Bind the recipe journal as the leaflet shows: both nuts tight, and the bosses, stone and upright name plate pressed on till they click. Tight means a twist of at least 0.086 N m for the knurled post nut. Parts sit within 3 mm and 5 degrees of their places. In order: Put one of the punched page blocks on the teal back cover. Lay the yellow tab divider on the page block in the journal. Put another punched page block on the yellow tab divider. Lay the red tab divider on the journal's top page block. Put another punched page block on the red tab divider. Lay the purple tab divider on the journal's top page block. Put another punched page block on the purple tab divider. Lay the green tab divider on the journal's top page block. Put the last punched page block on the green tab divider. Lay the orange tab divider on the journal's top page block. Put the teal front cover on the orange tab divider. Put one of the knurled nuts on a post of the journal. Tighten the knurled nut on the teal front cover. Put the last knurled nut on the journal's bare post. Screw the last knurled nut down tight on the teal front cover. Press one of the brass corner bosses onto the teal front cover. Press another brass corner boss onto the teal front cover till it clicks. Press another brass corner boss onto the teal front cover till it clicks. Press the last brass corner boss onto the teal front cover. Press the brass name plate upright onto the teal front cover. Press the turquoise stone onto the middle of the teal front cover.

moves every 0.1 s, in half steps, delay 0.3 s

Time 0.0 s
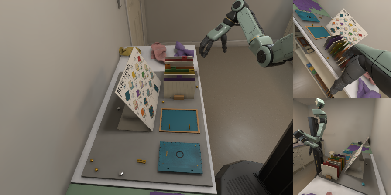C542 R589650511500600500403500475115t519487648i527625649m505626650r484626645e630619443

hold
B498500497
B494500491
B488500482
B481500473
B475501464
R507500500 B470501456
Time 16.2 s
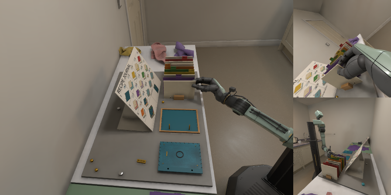C542 R553671465403500525525500597006t519544649i531569650m508569650r487549580e664683363

Rt502522492i498492496m499492495r500500496
Rt504531487i497489495m499489493
Ri497488495r500500496
Ri497486494m499487493r500500497
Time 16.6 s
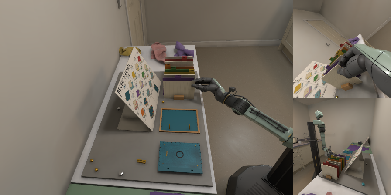C542 R553671465403500525525500597001t519544649i531564650m508564651r487549580e664683363

Rt503527489r500500497
Rr500500497
hold
Rt503527488r500496498
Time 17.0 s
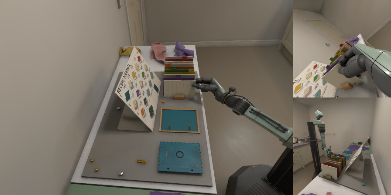C542 R553671465403500525525500597000t520548648i530565650m509565650r487549575e664683363

hold
hold
hold
hold
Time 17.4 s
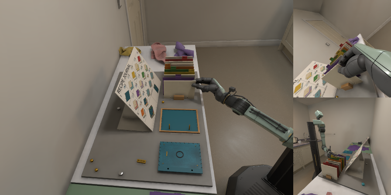C542 R553671465403500525525500597000t520548648i531565650m509565650r487548572e664683363

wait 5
R500476500
R500452500
R500440497497500500500
R500444493492500501500
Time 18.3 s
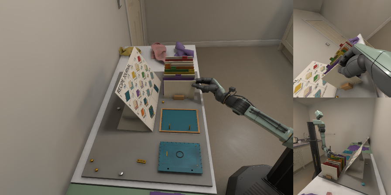C542 R553671465403500525525500597000t520548648i531565650m509565650r487545571e664683363

R498466486482498504500
R499494479472498506500
R500512474467498507500
R498520473464498508500
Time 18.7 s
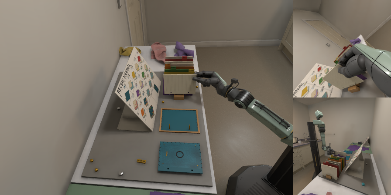C542 R553659464403501525525505597000t520548648i531565650m509565650r487545571e662683364

R497524475464496508500
R497524475465496506500
R498524476464498505500
R498524476464498505500
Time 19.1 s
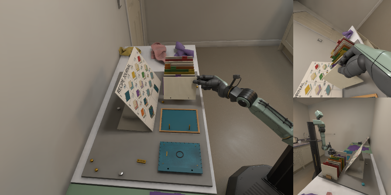C542 R553662458403502523522531592000t520548648i531565650m509565650r487545571e663683363

R497524475465496506500
R497524475464496508500
R498522476464496508500
R498520476465496506500
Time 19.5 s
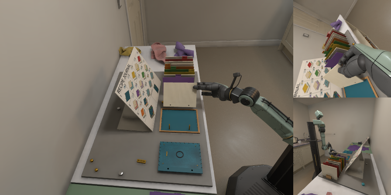C542 R552667452402503521519557580000t520548648i531565650m509565650r487545571e664683363

R500518474465498506500
R498518476465498506500
R498516476465496506500
R497514478468496506500
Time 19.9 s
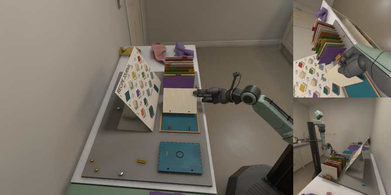C542 R552672447402503518514577562000t520548648i530565650m509565650r487545571e664683363

R498512483476498504500
R499508489483498502500
hold
R501500498
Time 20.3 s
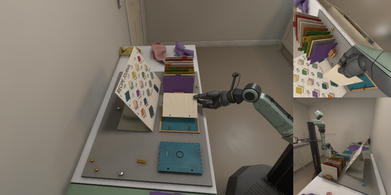C542 R551676441401503515509591541000t519548648i530565650m509565650r487545571e663683363

hold
hold
R497506490490500503500
R495514481482498504500
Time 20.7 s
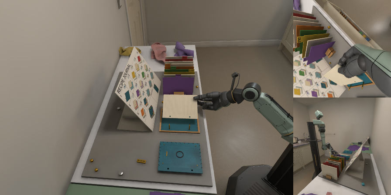C542 R551677440401503514508593536000t519548648i530565650m509565650r487545571e662683364

R494518475478498503500
R495520474476498504500
R497516478482498504500
R497512480486500502500
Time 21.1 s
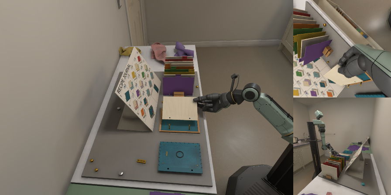C542 R551679438401503514507596528000t519548648i530565650m509565650r487545571e663683364

R496506482492500501500
R498506486497498500500
R499508492497498500500
R501510496
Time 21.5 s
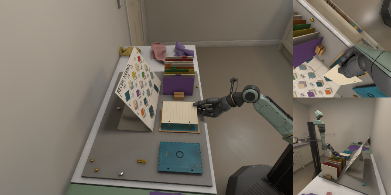C542 R550682432401503513505599515000t519548648i530565650m509565650r487545571e663683363

R501510498502500501500
R500508500504500501500
R500504497511500499500
R501502496515500497500
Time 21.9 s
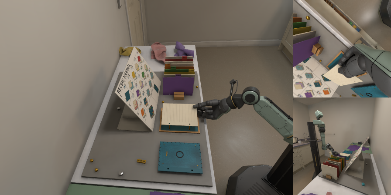C542 R550684431401503512504599514000t519548648i530565650m509565650r487545571e664683362

R500500497516500499500
R500498497513500500500
R500498497508502499500
hold
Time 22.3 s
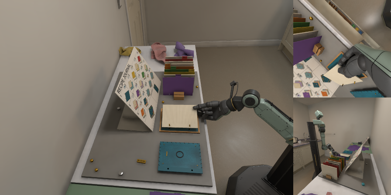C542 R550685430401503512506597522000t519548648i530565650m509565650r487545571e666683361

hold
Rt502521492i498490496m499490495
Rt501507498i499497499m500497499
Rt500499500i500501500m499500500
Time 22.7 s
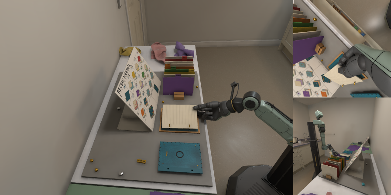C542 R549685430401503513506596528000t519548648i530565650m509565650r487545571e667683360

Rm499501500
Ri500501500
Rt500500499i500501500m500501500
Rt500498500i500503500m501503500
Rt500496499i500504499m501505499
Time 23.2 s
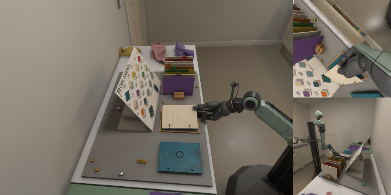C542 R549685430401503513506596527002t519545649i531566650m509566650r487545571e667683360

Rt500497500
hold
R502504501i500500501
R504506501499498492500m500503501
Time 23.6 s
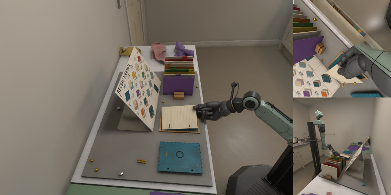C542 R549684430401502513506596527006t519544648i531569650m509569650r487545571e667683360

R504508501496498482500i500499500
R504508501494498475500
R506510499493498470500m500504501
R506510499494498468500
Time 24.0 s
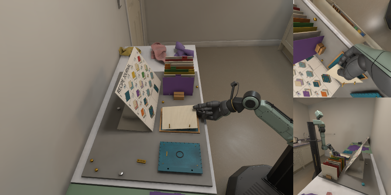C542 R550684430401505513508596527009t519542648i531571650m509569649r487545571e667683360

R506508499495498471500i500499500m500504502
R511500499496500479500
R520496497498500486500
R528492496m500499499
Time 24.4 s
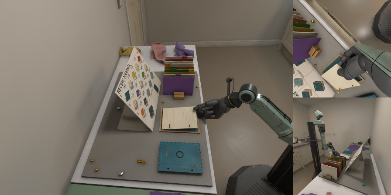C542 R551687430404526511528593523010t519542648i531570649m509571649r487545571e659683366

R531490496m500498499
R520494497i500501500r500501504
R506498499m499499500r500502505
Rr500503507
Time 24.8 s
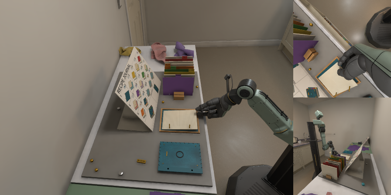C542 R555687429408537510538590522010t519542648i531570650m509573651r487545571e656683368

Rt500499500
Rr500501503
Rr500501502
R505494509506500499500
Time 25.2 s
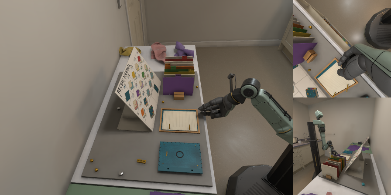C542 R558686429408537510538590522010t519542648i531571650m509571650r487547576e657683367

R513488520514498501500
R513484533524498501500
R510484543532498502500
R508488549533498503500
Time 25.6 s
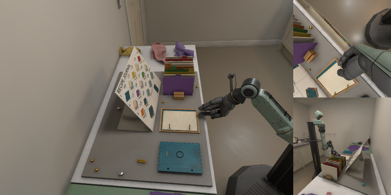C542 R558685430408537511538589524011t519541648i531571650m508571650r487548580e657683367

R507490550534498501500
R505490549536496502500
R505490549536498502500
R507490550536498502500
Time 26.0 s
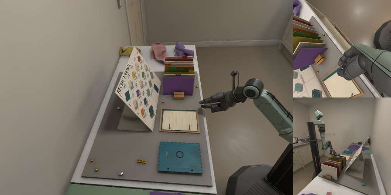C542 R561682439407533516536583543011t519541648i531571650m508571650r487549580e660683366

R505490549536498505500
R507490550536498505500
R507490550536498502500
R507490550536498502500
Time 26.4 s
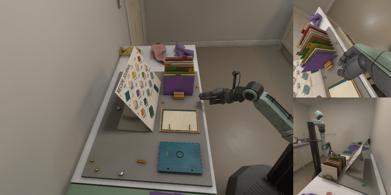C542 R561680450406527521534568565011t519541648i531571650m508571650r487549580e663683363

R507490550535498504500
R508490552535498504500
R508488549536498502500
R508488549536498502500
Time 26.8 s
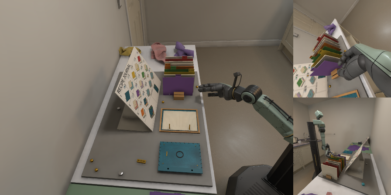C542 R563677462405518524530549582011t519541648i531571650m508571650r487549580e664683362

R508488552535498504500
R507490550533498503500
R506492545530498503500
R503492538525500504500
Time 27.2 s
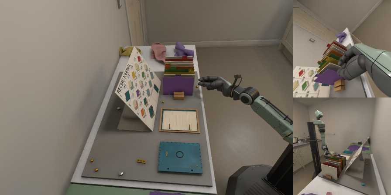C542 R564674473404510525527526593011t519541648i531571650m508571650r487549580e664683363

R501494531519500502500
R500496520510500500500
hold
R502500501
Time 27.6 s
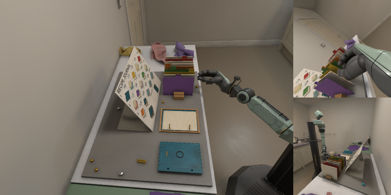C542 R565672482403502524524505597011t519541648i531571650m508571650r487549580e661683368

hold
hold
R492500501
R478498503
R472498504
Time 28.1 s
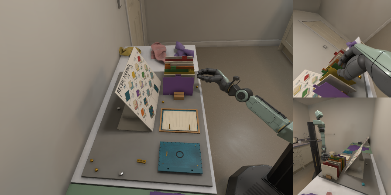C542 R565671485403500524524500597011t519541648i531571650m508571650r487549580e659683370

R475498503
R479500501
R482500501
R486500502
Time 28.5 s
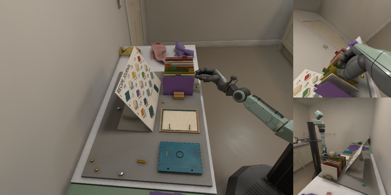C542 R561671486403500524524500597011t519541648i531571650m508571650r487549580e658682372

R493500500
hold
Rt500499501
hold
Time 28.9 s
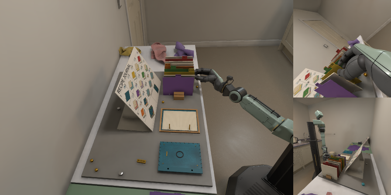C542 R557671486403500525525500597010t519541648i531571650m508571650r487549580e656682374

R497500500
R495500504
R493500502
Rt500498501
Rm500502501
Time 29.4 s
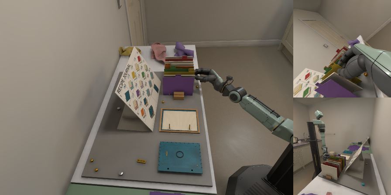C542 R557671486403500524524500597009t519542649i531571650m508571650r487549580e656682374

hold
Rt500501500i500501500
R497502500t500505500i500497501m500497501
Rt500507499i500496500m500496500
Ri500495500m500495500
Rt500505500i500494500m500494500
